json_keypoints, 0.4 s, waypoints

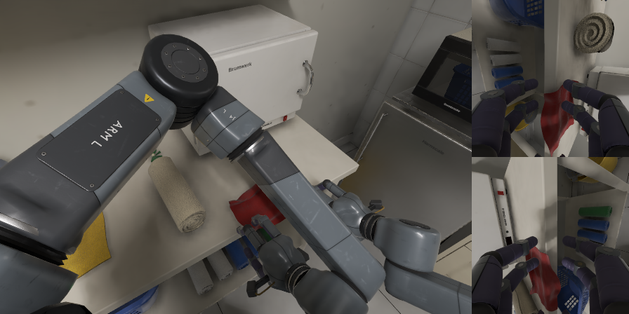R 545 -99 10, 57 58 -58, -41 -41 -81, 44, tips 22 -32 176, 22 31 176, -22 31 176, -22 -32 176. L 401 45 7, 58 58 -58, 41 41 81, 44, tips 22 32 176, 22 -32 176, -22 -32 176, -22 31 175. Head 14 47. Camera 127 19 606, 66 17 -73, 25 -97 0
{"right": {"points": [476.5, -167.8, 80.2, 558.5, -85.6, 36.0, 532.2, -111.9, -15.7], "thumb": [22.0, -31.5, 176.0], "index": [22.1, 31.3, 175.6], "middle": [-22.1, 31.4, 176.0], "ring": [-22.1, -31.9, 175.7]}, "left": {"points": [332.3, -24.1, 76.8, 414.7, 58.0, 33.2, 388.2, 31.9, -18.9], "thumb": [22.0, 31.5, 175.7], "index": [22.1, -31.7, 175.9], "middle": [-22.1, -32.1, 175.6], "ring": [-22.1, 31.2, 175.3]}, "head": [0.249, 0.821]}

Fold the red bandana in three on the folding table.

{"right": {"points": [484.5, -149.3, 75.9, 561.5, -72.0, 22.0, 545.1, -88.4, -10.3], "thumb": [22.0, -20.1, 176.0], "index": [22.1, 18.9, 175.7], "middle": [-22.1, 20.5, 176.1], "ring": [-22.1, -18.9, 175.7]}, "left": {"points": [350.2, -3.2, 67.0, 433.2, 79.7, 24.9, 405.4, 52.1, -30.1], "thumb": [22.0, 33.4, 175.8], "index": [22.1, -33.6, 175.9], "middle": [-22.1, -34.0, 175.5], "ring": [-22.1, 33.2, 175.3]}}
